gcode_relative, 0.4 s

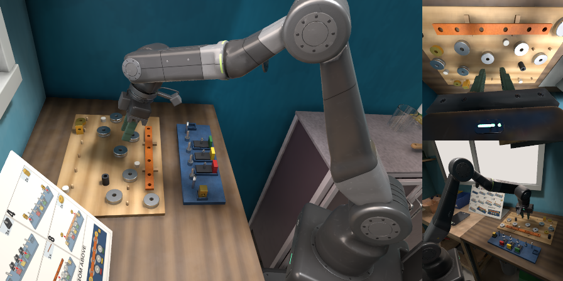R 702 9 957, 24 18 -95, -59 81 0, 31. Base. Camera 335 555 1509, 18 -75 -64, -92 -36 17

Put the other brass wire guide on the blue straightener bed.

G91 G1 X92.3 Y-10.1 Z-9.3 A1.4 B-1.8 C2.7 S30.6
